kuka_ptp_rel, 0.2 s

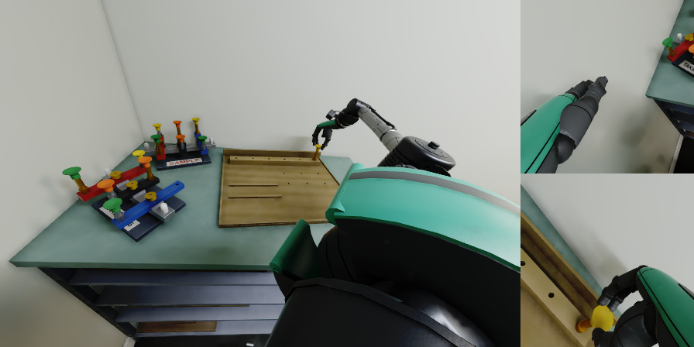R joints 113 103 -94 49 96 -61 -27, 274 -839 976, 1 -1 -100, 85 -52 1, 28, tips 14 25 124, 24 67 126, 6 68 126, -10 43 57, -22 42 52. L joints 120 51 -68 125 89 -105 71, 392 125 1190, 0 1 -100, -100 0 0, 29, tips 55 -104 74, 27 -143 97, 4 -154 102, -18 -145 97, -39 -120 88. Torso joints 237. Base. Head -55 31. Camera 110 -74 1304, 41 -70 -58, -81 -57 11

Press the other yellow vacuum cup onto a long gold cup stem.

R: PTP_REL {A1 -0.01, A2 -0.08, A3 -0.67, A4 -0.15, A5 0.53, A6 0.47, A7 -0.15}
R: GRIP(12.8)
L: PTP_REL {A1 0.01, A2 -0.08, A3 -0.03, A4 -0.04, A5 -0.02, A6 -0.01, A7 0.03}
L: GRIP(29.5)
